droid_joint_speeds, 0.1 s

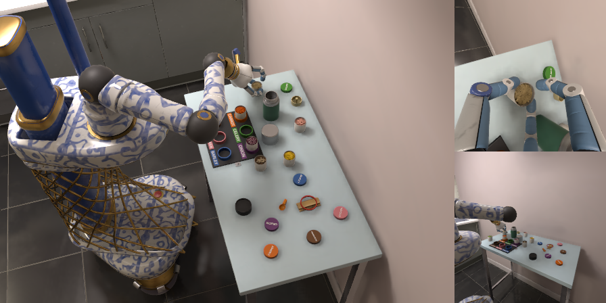R joints 22 97 75 120 34 -65 -44, 501 326 788, 55 40 -74, 81 -48 34, 35, tips 0 -28 146, 17 10 143, -24 16 146. Torso joints 527. Camera 634 -973 2139, -12 58 -80, 99 13 -6

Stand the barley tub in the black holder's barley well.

[0.09, -0.15, 0.11, 0.19, 0.15, -0.13, 0.08, 0.88, 0.000, 0.000, 0.000, 0.000, 0.000, 0.000, 0.004, -0.011, 0.000, 0.001]
